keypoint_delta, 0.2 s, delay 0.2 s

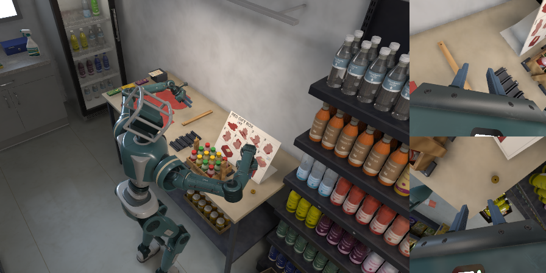R 262 1308 1179, 0 100 0, 98 0 18, 45. L -70 1284 1853, 69 73 -5, -6 0 -100, 42. Base. Camera 2331, 2 65 76, 100 -3 0

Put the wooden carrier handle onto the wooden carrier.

R500500500507500481494499520 L518516508511502540481502538 B500500500
